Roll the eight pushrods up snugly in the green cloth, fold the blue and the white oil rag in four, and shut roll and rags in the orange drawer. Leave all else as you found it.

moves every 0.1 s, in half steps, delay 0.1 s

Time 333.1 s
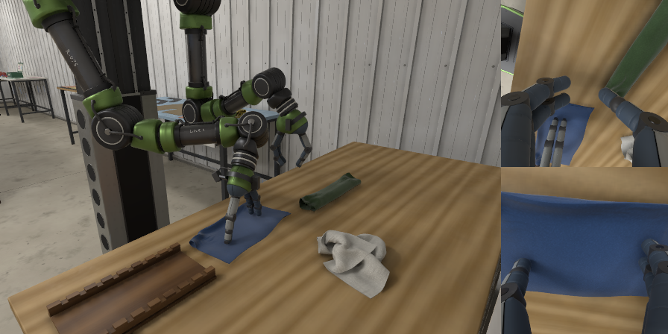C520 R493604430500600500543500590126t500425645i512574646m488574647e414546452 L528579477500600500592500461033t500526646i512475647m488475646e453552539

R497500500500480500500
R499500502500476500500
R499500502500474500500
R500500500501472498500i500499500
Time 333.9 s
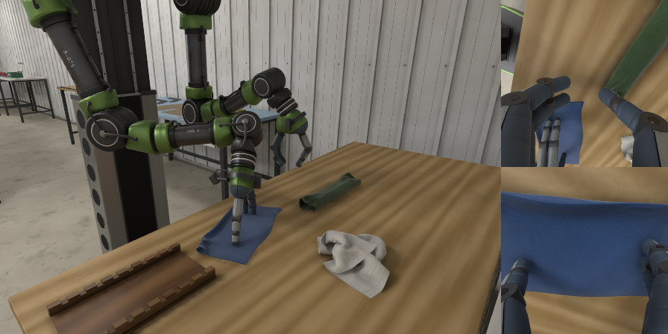C520 R493604430500600501519499598126t500424645i512574646m488574647e411547453 L528579477500600500592500461033t500526646i512475647m488475646e453552539

R497502500500472500500
R499502502501472498500
R500500500501472498500t500502500
R498502499501472498500
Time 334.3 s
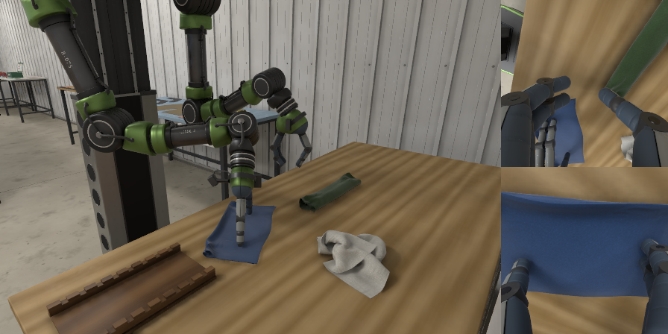C520 R494604430500600500504500600126t500424646i512574646m488574647e408548453 L528579476500600500592500461033t500526646i512475647m488475646e453552539

R498502499500472500500
R498500499500472500500
R500500500500472500500t500502501m500499500
R497500500500472500500
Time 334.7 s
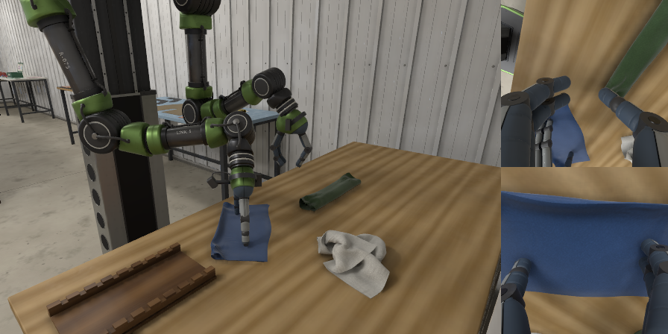C520 R494604429500600500489500599126t500425645i512574646m488574647e406549453 L528579476500600500592500461033t500526646i512475647m488475646e453552539

R497500500500472500500
R498502499501472498500
R498502499501472498500t500501500
R498502499500472500500
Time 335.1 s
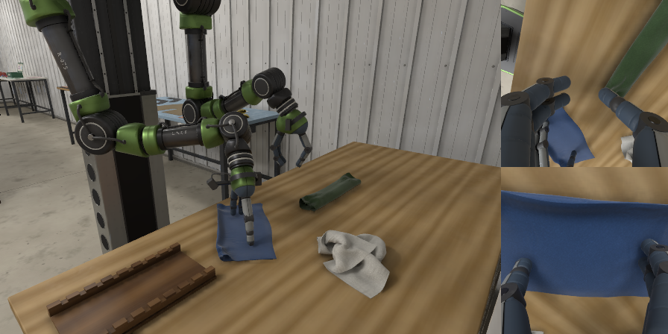C520 R494604429500600500473500596126t500426646i512574646m488574646e403550453 L528579476500600500592500461033t500526646i512475647m488475646e453552539

R498500499500472500500t500500501
R498500499500472500500
R498500499500472500500
R497502498500472500500t500501500
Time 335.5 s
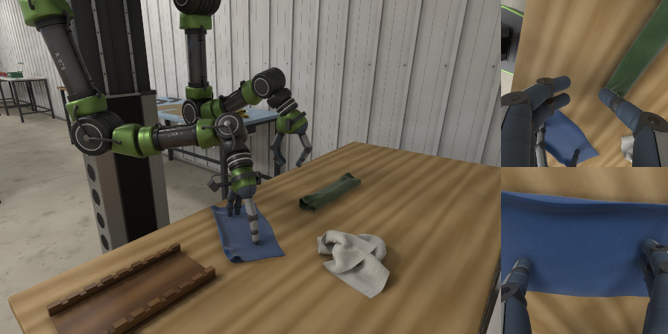C520 R494604429500600500459500591126t500425646i512574646m488574646e401550453 L528579476500600500592500461033t500526646i512475647m488475646e453552539

R498502499503472500500m500500501
R498502499503472500500
R498502499502472501500
R496502499500472500500
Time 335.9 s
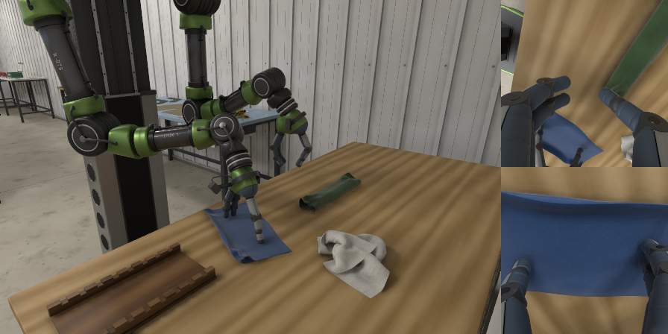C520 R494604429500600500445500584126t500425646i512574646m488574647e399551453 L528579476500600500592500461033t500526646i512475647m488475646e453552539

R497502500500472500500
R497500498500474500500m500499500
R498502499500474500500
R498502499500476500500
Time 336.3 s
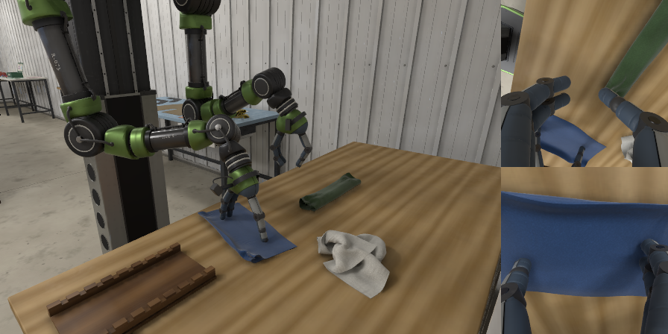C520 R494604429499600500433500574126t500425645i512574646m488575647e397551453 L528579476500600500592500461033t500526646i512475647m488475646e453552539

R498502499500478500500
R497500500500482500500m500499500
hold
R497502500500492500500
